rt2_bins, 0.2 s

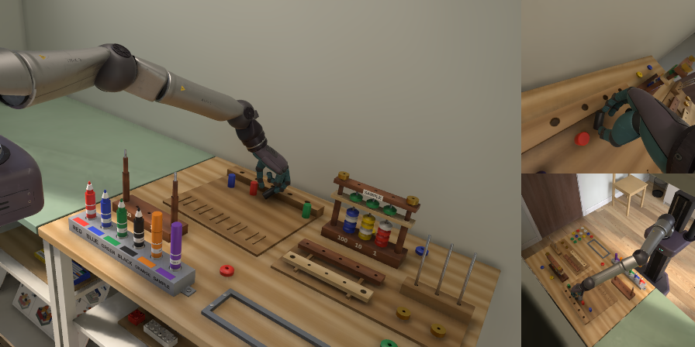R 791 -86 55, 5 11 -99, 53 -85 -7, 29, tips 15 26 124, 24 69 126, 6 69 125, -10 40 66, -21 39 60. Base. Camera -161 -701 616, 75 51 -42, 60 -79 11

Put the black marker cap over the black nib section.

0 127 126 127 136 123 101 176 128 128 128 128 128 128 128 128 128 128 128 128 128 128 128 128 128 128
